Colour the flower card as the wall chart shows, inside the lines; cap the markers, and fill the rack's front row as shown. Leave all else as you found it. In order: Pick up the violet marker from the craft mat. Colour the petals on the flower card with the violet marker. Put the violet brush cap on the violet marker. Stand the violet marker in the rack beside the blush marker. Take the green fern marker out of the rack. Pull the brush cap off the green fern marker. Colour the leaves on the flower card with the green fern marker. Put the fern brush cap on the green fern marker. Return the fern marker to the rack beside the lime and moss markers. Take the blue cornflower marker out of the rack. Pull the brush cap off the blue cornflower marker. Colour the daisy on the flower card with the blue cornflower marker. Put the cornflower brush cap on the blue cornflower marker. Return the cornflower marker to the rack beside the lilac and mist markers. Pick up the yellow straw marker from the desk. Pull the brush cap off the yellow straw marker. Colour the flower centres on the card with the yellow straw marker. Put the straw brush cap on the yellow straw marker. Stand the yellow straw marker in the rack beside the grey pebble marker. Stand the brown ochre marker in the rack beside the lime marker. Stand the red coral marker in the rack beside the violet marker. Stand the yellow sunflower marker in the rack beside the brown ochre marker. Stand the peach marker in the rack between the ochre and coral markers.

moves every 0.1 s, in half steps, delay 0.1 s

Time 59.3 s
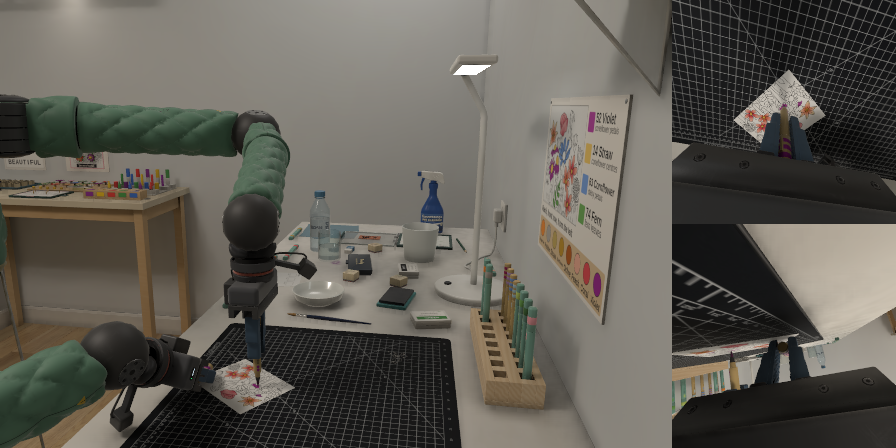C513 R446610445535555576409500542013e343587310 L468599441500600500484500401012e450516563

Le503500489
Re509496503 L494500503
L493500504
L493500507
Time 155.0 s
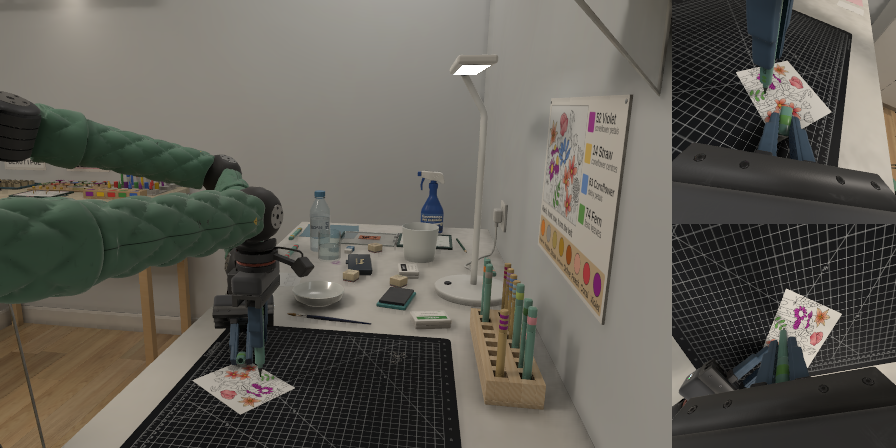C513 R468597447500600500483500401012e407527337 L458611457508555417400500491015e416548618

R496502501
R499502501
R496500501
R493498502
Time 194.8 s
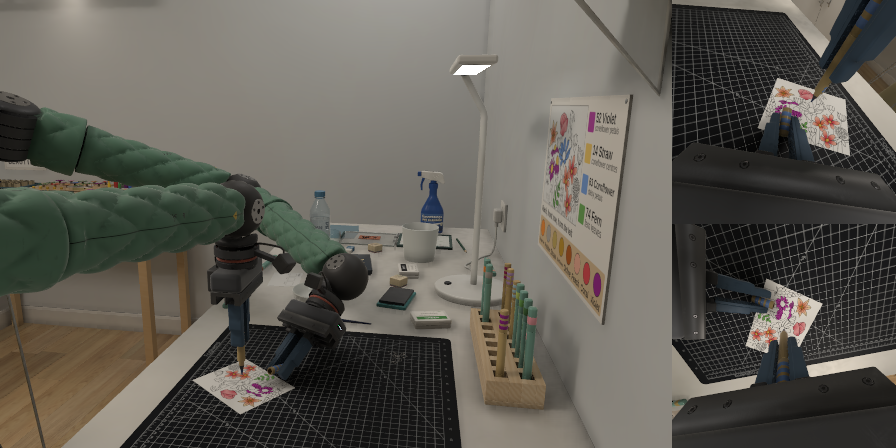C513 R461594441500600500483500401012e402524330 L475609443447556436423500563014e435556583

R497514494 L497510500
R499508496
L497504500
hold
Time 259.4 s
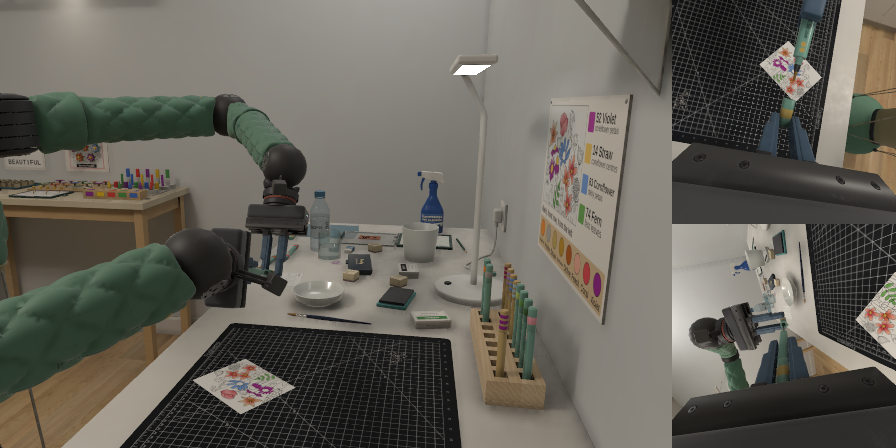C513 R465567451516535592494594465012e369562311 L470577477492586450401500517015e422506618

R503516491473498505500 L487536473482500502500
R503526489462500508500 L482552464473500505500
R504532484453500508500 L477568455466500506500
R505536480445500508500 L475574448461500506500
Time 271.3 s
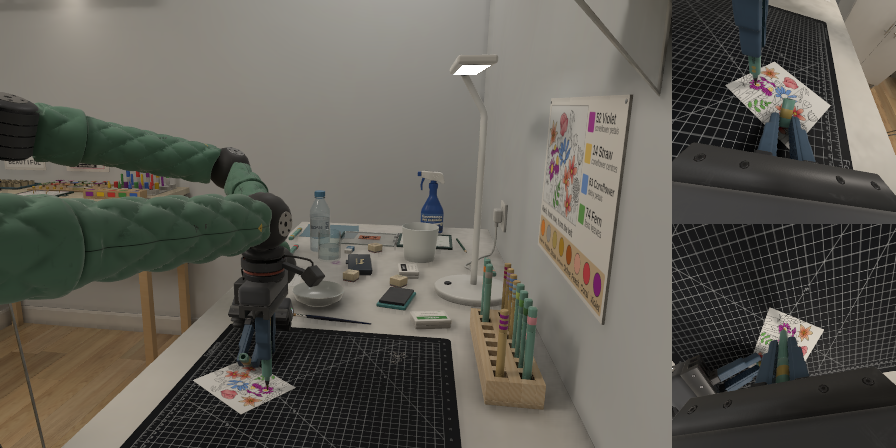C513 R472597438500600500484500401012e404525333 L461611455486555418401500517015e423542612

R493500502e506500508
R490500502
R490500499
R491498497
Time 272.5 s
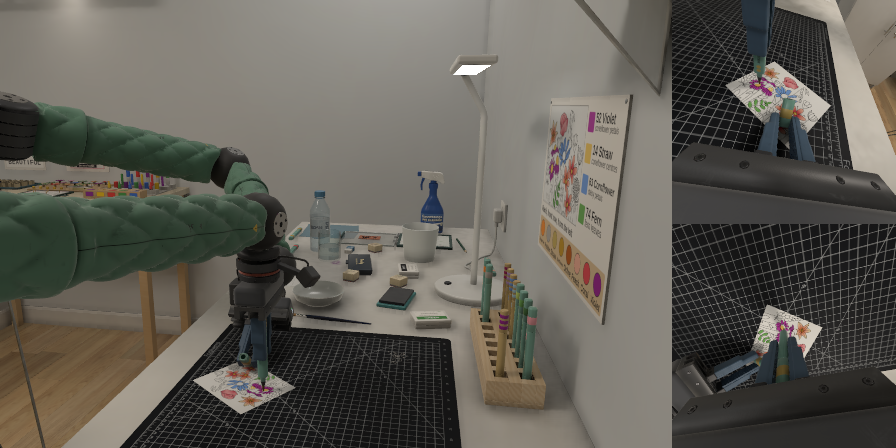C513 R471597437500600500484500401012e403524332 L461611455486555418401500517015e423542612

R504498499
R504498501
R506500503
R503500503
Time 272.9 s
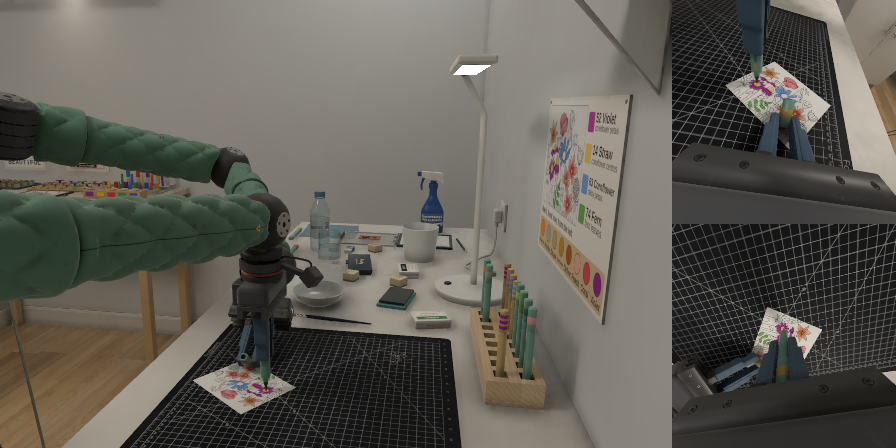C513 R472597437500600500484500401012e404524332 L461611455486555418401500517015e423542612

R499498504
hold
R497496503
R496494501
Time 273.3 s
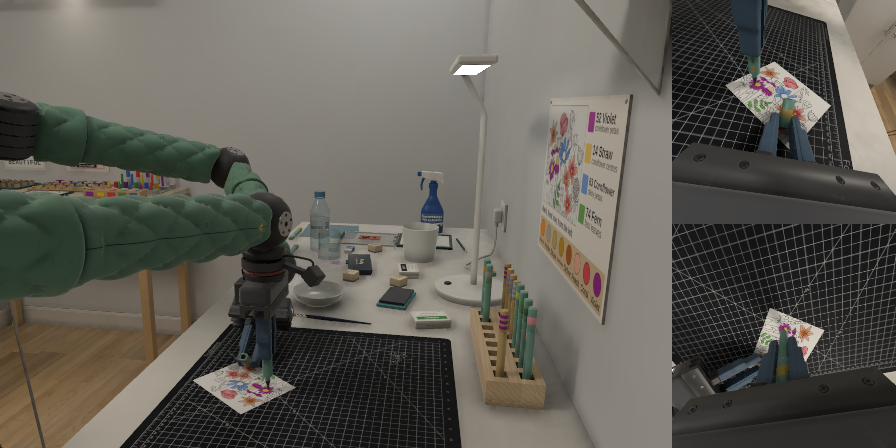C513 R472597438500600500483500401012e404524333 L461611455486555418401500517015e423542612

R489492500
R480494500
R476496502
R476498502
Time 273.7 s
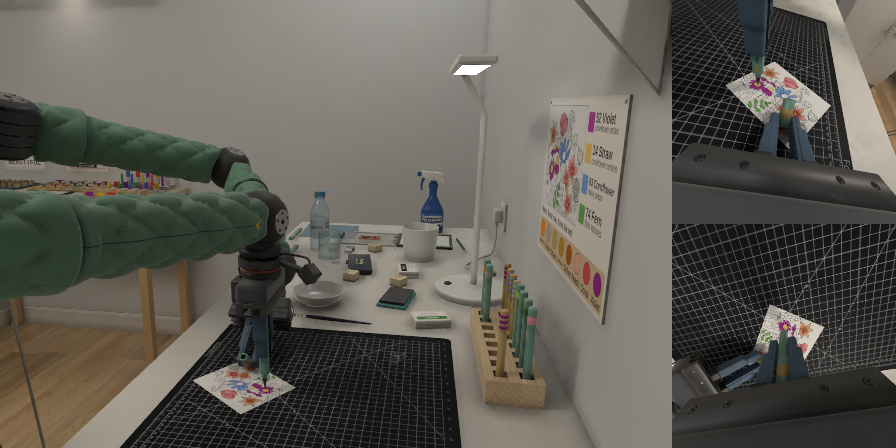C513 R471597438500600500484500401012e404524332 L461611455486555418401500517015e423542612

R483498500
R489500500
R494500500
R497502500
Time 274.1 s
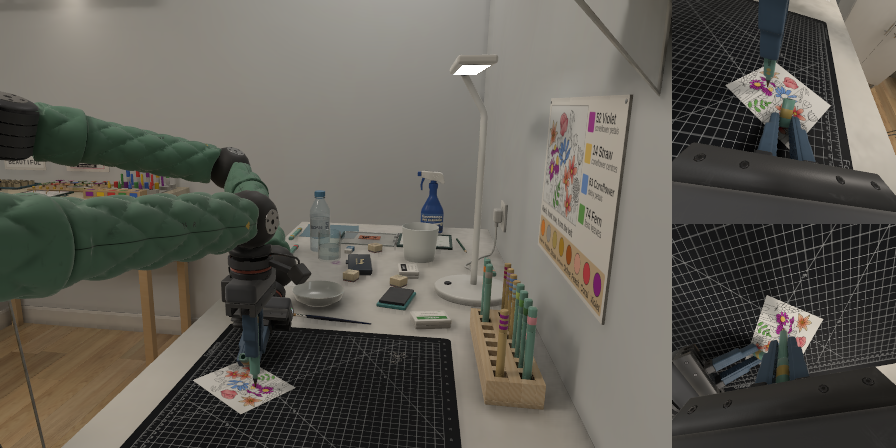C513 R467597439500600500483500401012e403524331 L461611455486555418401500517015e423542612

R496500504
R493500507
R494500506
R494498503
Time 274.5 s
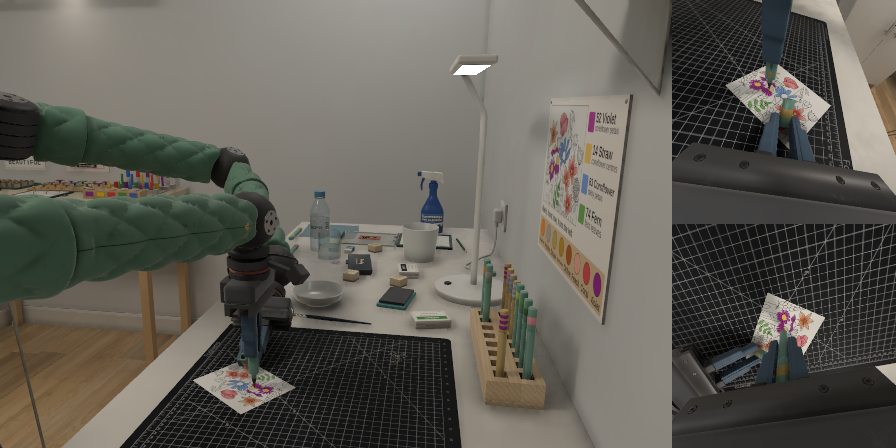C513 R466597440500600500484500401012e403524332 L461611455486555418401500517015e423542612

R494500503
R494500500
R493498499
R494500497
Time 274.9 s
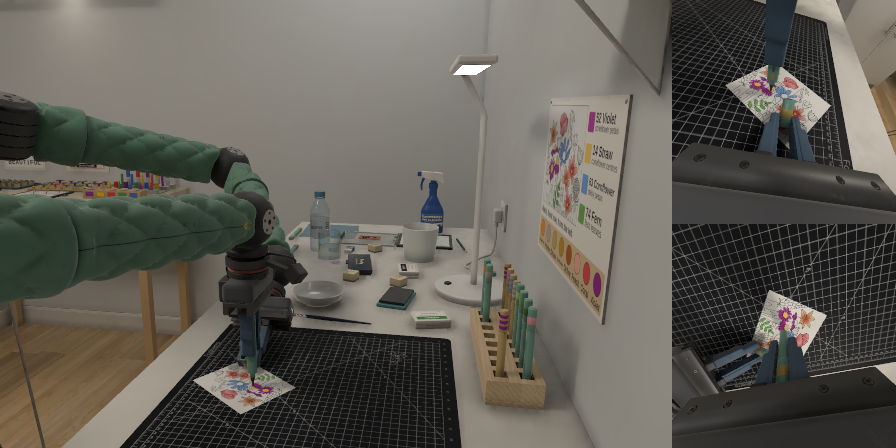C513 R466597441500600500484500401012e403525332 L461611455486555418401500517015e423542612

R494500494
R496498493
R497498492
R500500492
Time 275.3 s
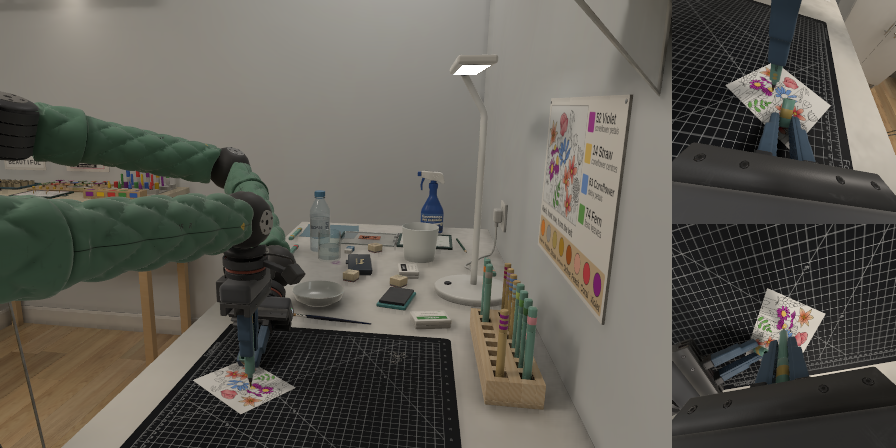C513 R465597440500600500484500401012e403525331 L461611455486555418401500517015e423542612

hold
hold
hold
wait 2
R499500496
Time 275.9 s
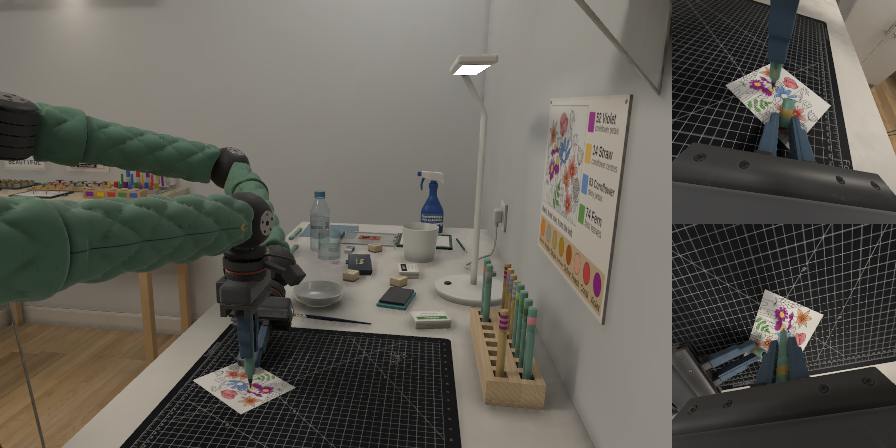C513 R465597439500600500484500401012e402525331 L461611455486555418401500517015e423542612

R500500494
R503500494e507500510
R504498496
R504500499
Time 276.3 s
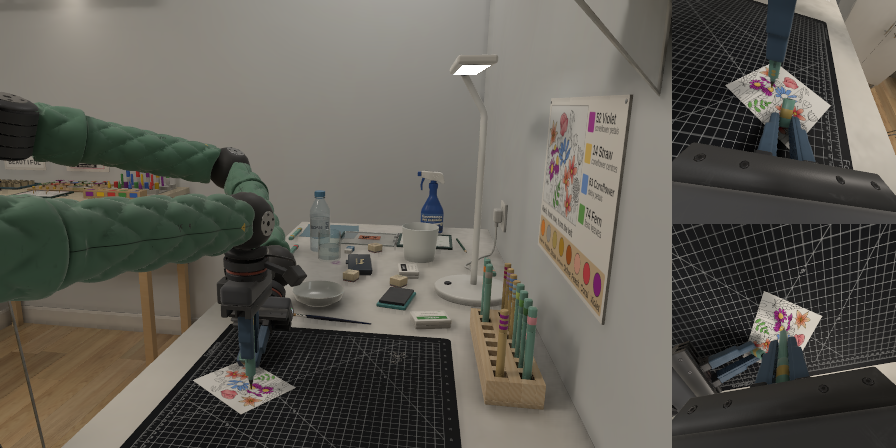C513 R466597438500600500483500401012e402524330 L461611455486555418401500517015e423542612

R504500501
R503498503
R501500504
R499500501
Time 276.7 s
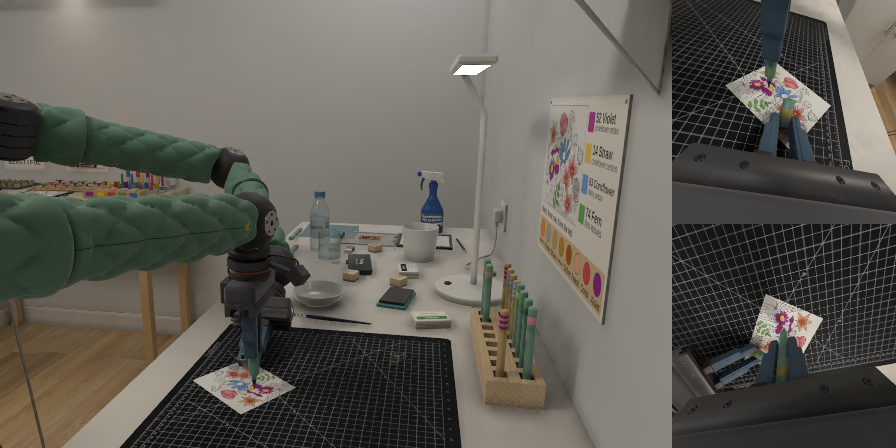C513 R467597439500600500483500401012e403524331 L461611455486555418401500517015e423542612

R494498500
R490498504
R489500506
R493500502
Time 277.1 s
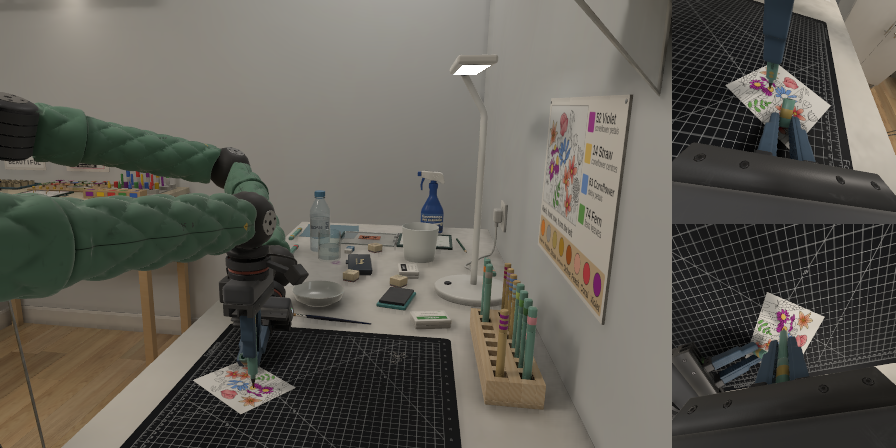C513 R466597440500600500484500401012e403524332 L461611455486555418401500517015e423542612

R496498496
R498500493
R500500492
R503498494
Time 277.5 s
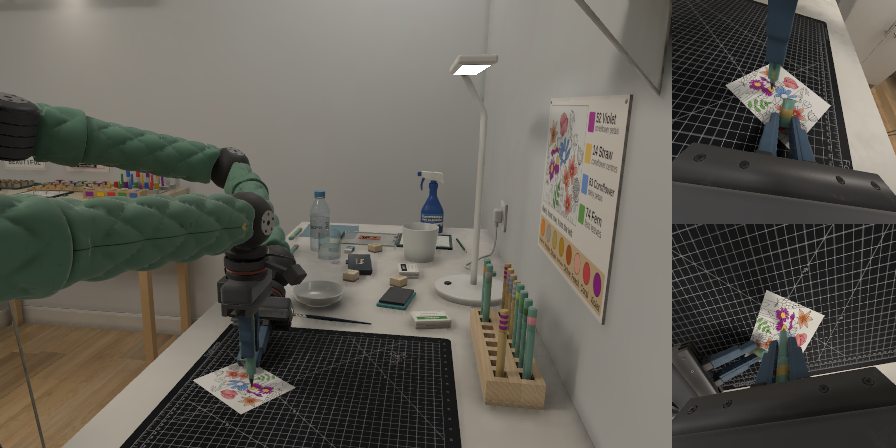C513 R466597439500600500484500401012e403524331 L461611455486555418401500517015e423542612

R504498499
R503496500
R500494497
R497492486
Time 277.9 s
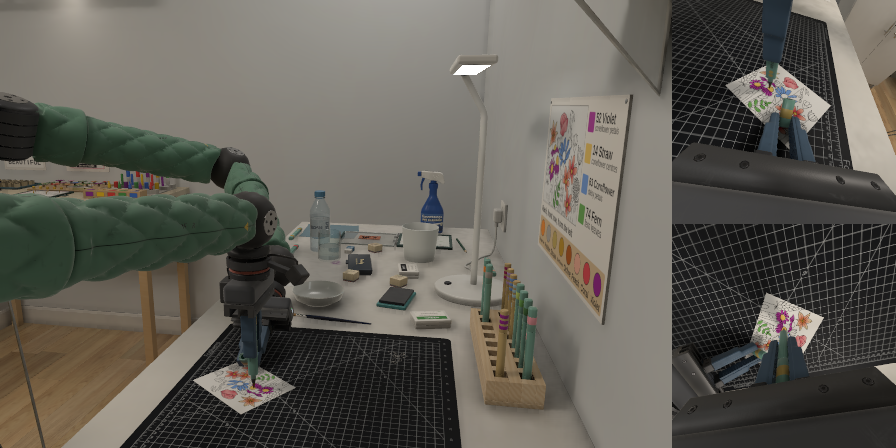C513 R466597439500600500484500401012e403524331 L461611455486555418401500517015e423542612

R493494476
R494498477
R497500486
R498500493
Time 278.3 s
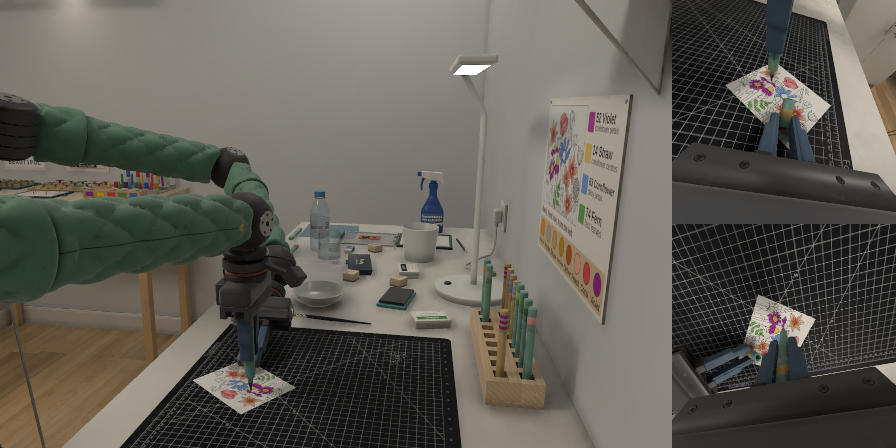C513 R466597435500600500484500401012e401524328 L461611455486556418401500517015e423542612

R499502499
R496502501
hold
R497500497
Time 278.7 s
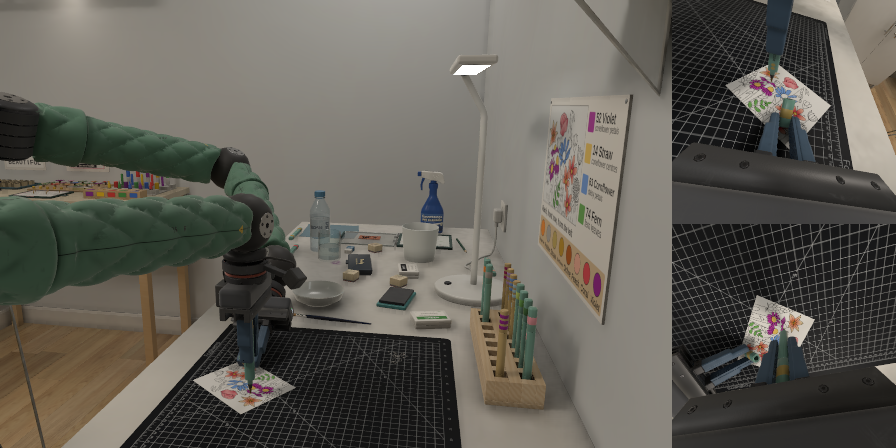C513 R466597435500600500484500401012e401524328 L461611455486555418401500517015e423542612

R498500493
R500498492
R501498493
R504500496
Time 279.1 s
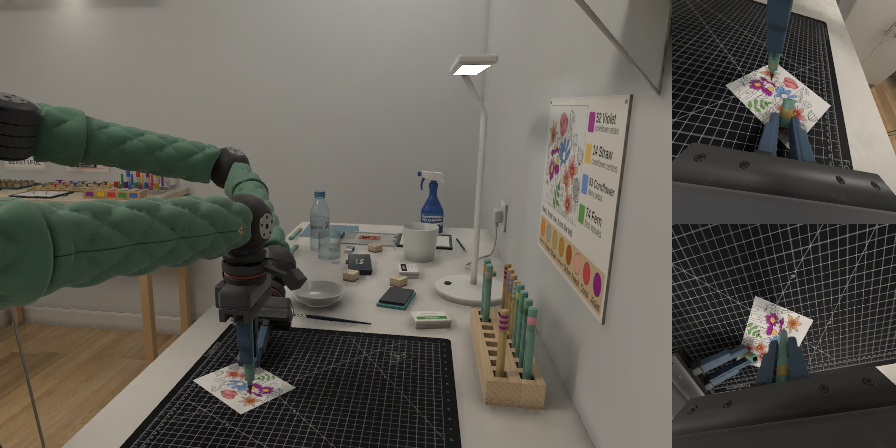C513 R466597434500600500484500401012e400524328 L461611455486555418401500517015e423542612

R504500499
R504498499
R503498500
R499498501
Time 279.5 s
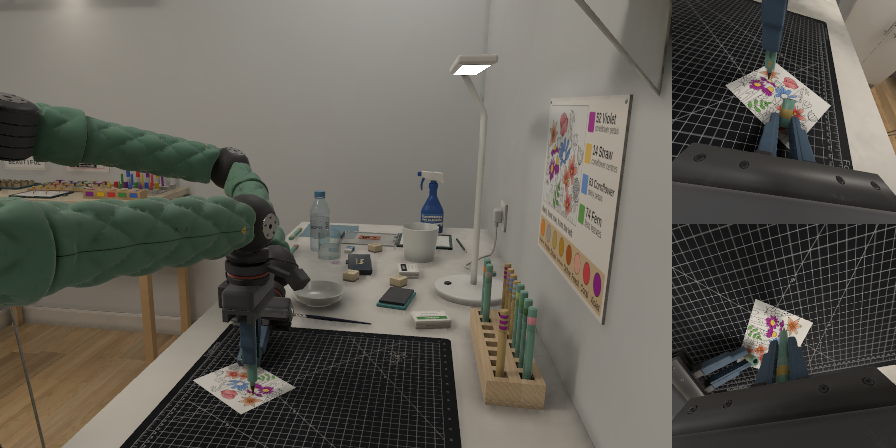C513 R467597434500600500483500401012e401524328 L461611455486555418401500517015e423542612

R493500504e507502510
R492500506e507502510
R492498503e506504508
hold
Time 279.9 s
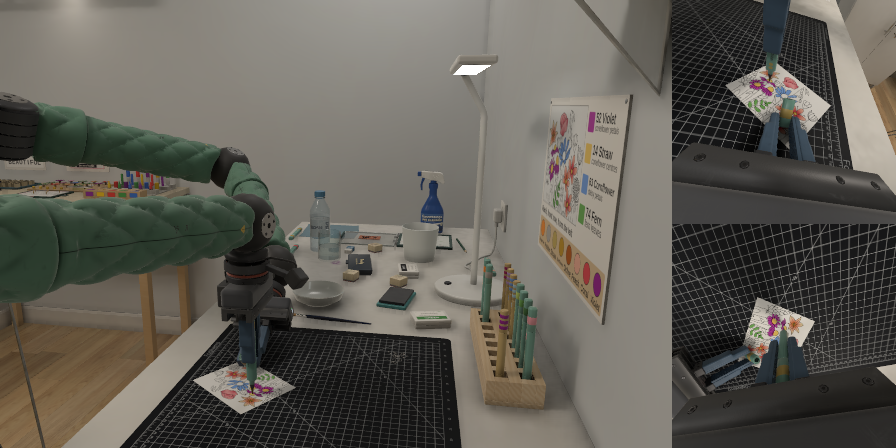C513 R466597435500600500484500401012e401524328 L461611455486555418401500517015e423542612

R497500494
R500500494
R501498496
R500500497
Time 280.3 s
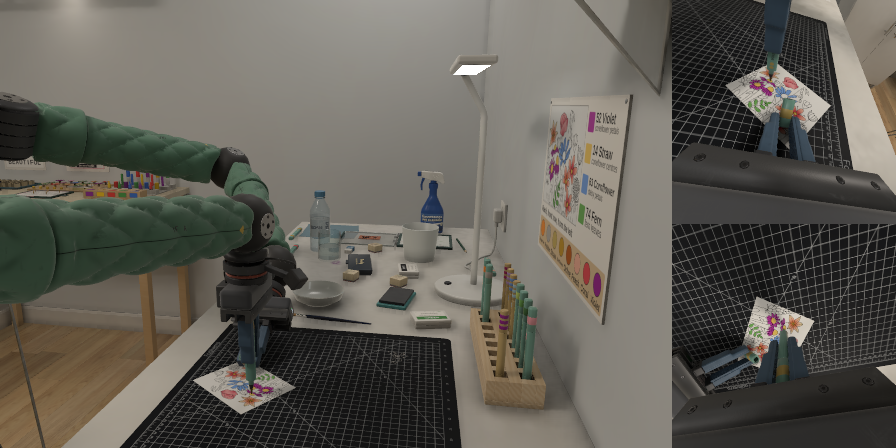C513 R466597435500600500484500401012e401524328 L461611455486555418401500517015e423542612

R496498499
R494496500
R496494499
hold
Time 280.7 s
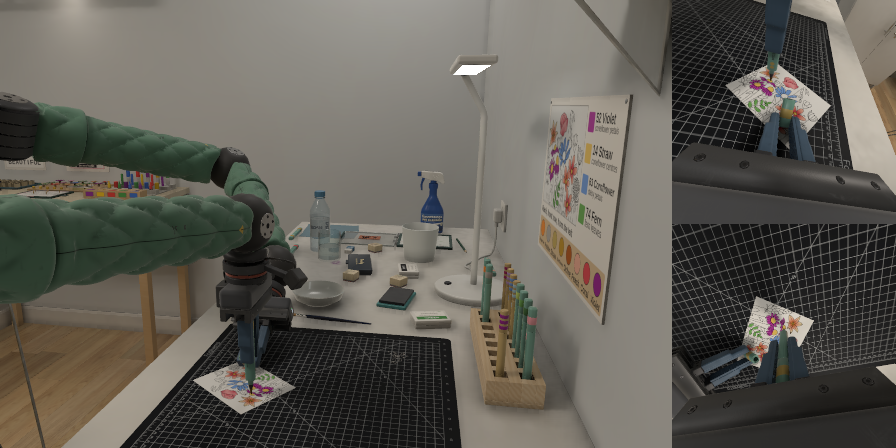C513 R466597435500600500484500401012e401523328 L461611455486555418401500517015e423542612

R499494499
hold
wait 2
R499496499
R504492499
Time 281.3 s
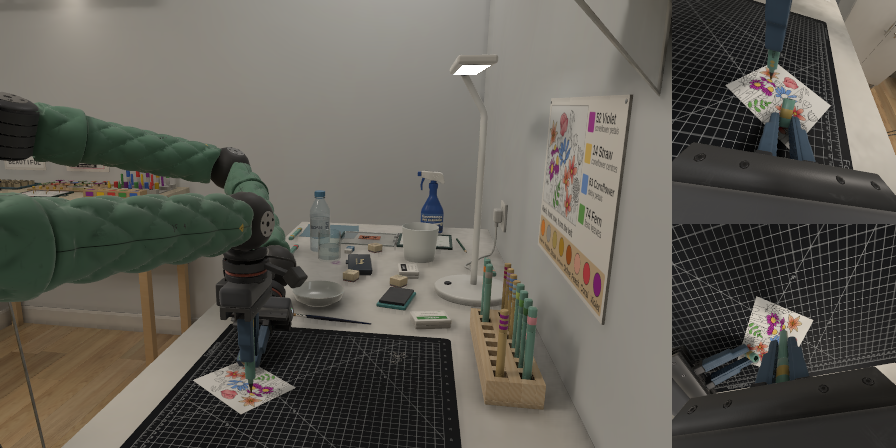C513 R466597435500600500484500401012e401523328 L461611455486555418401500517015e423542612

R514484497
R524478495
R525478494
R520484494
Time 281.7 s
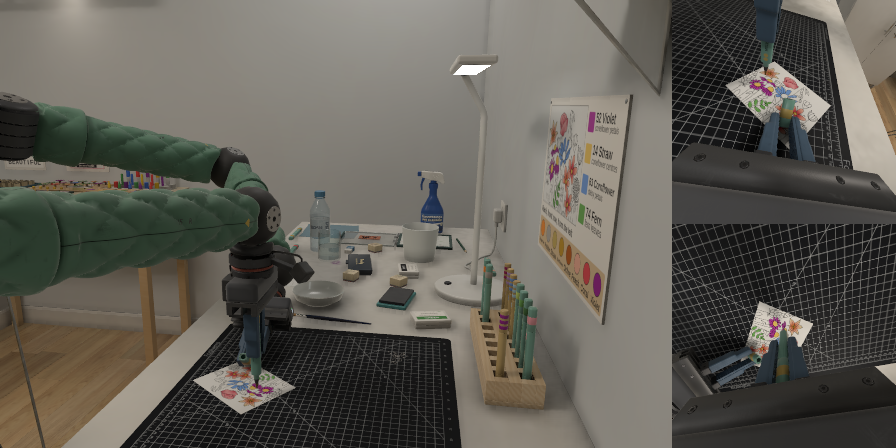C513 R469594434500600500483500401012e401522329 L461611455486555418401500517015e423542612

R510490496
R501494499
hold
hold
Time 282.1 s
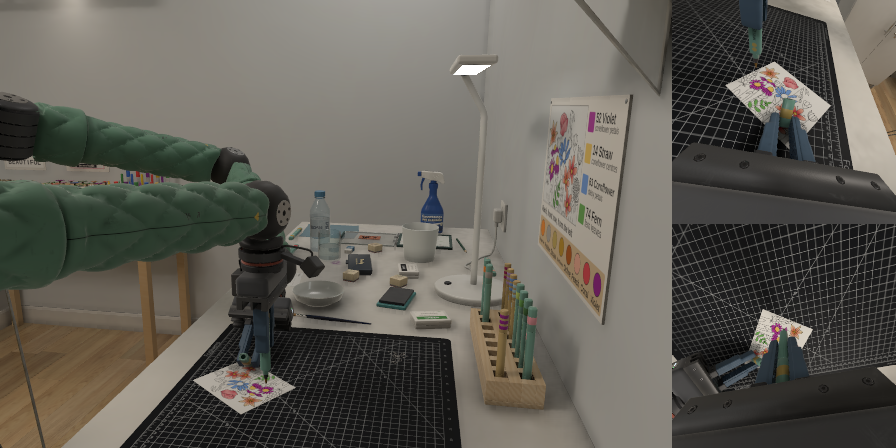C513 R472592434500600500483500401012e402521329 L461611455486555418401500517015e423542612

hold
R497490500503500500500 L497498500
R496482501506500500500 L499492501
R494474503514500497500 L500478508504500499500
R490466507527500495500e474512469 L503460517507500498500
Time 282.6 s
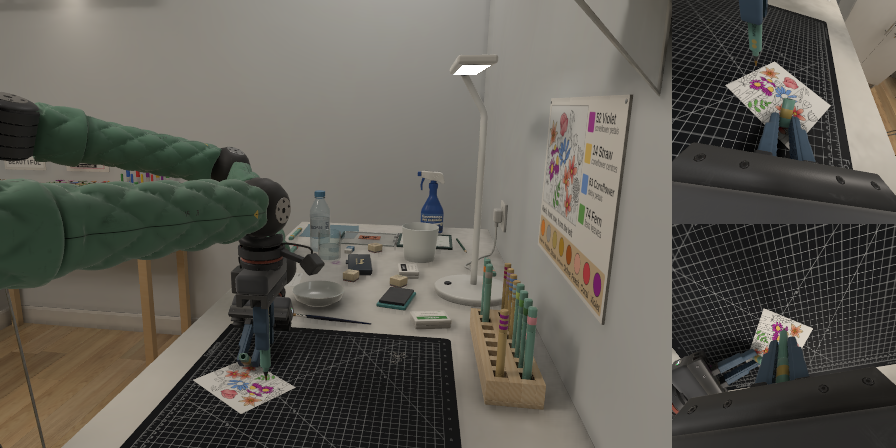C513 R472591434500600502484502401012e401521329 L461610455486556418401500517015e423541612

R486460512542500494500 L508438527516500498500
R486458514552500492500 L512424534523500497500
R486458517559500490500 L519408541534500494500e510422504
R485458519561500489500 L519404541539500494500e514420494
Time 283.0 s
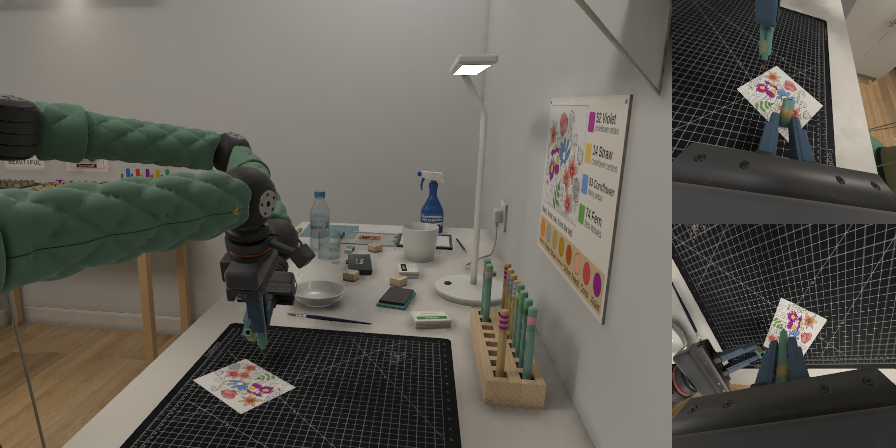C513 R470583436505595530484530406012e392526319 L464599461487564424401500516015e423529615

R486456517562500488500 L519410538539500494500
R485454516563500489500 L518420534534500494500
R485452516565500490500 L513438524525502497500
R483454517561500489500e446584487 L506462514516502498500
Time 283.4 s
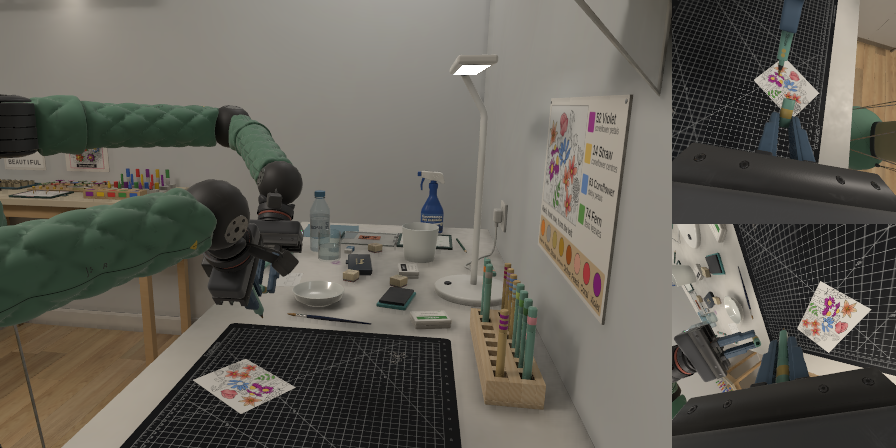C513 R467574440511572568488569429012e377540308 L468580470491583444401500516015e425512615

R488464519552502492500 L502482507508500500500
R493472521541502495500
R498484526527500495500
R499496527515500495500
